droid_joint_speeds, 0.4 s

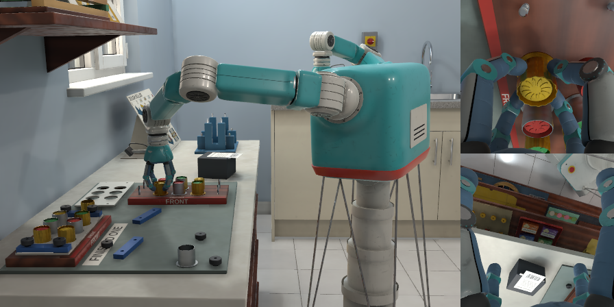R joints 81 81 -42 138 119 -101 -9, 280 -265 257, 0 0 -100, 0 100 0, 126, tips 0 -73 123, 72 0 123, 0 72 123, -72 0 123. L joints 91 61 -104 80 -73 65 16, 538 348 54, 0 0 -100, 96 -27 0, 32, tips 0 22 122, 22 0 122, 0 -23 122, -23 0 122. Torso joints 399. Base. Camera -459 1517 457, 53 -83 -20, -85 -53 -2

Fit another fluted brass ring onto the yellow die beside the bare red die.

[0.00, 0.00, 0.00, 0.00, 0.00, 0.00, 0.00, 0.00, 0.000, 0.000, 0.000, 0.000, 0.000, 0.000, 0.000, 0.000, 0.000, 0.000, 0.000, 0.000, 0.00, 0.00, 0.00, 0.01, 0.00, 0.00, 0.00, 0.68, 0.000, 0.042, 0.011, 0.057, 0.000, 0.019, 0.003, -0.051, 0.020, -0.055, 0.000, 0.017, 0.000, 0.000, 0.000, 0.000]
